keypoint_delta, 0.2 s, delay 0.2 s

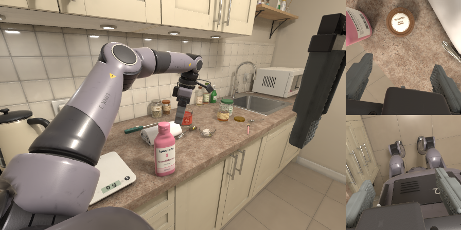R 144 61 76, 0 100 0, 59 0 -81, 94. L 30 236 584, -18 98 3, 16 0 99, 90. Camera 1333, 0 37 93, 100 0 0

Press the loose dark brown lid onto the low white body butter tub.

done
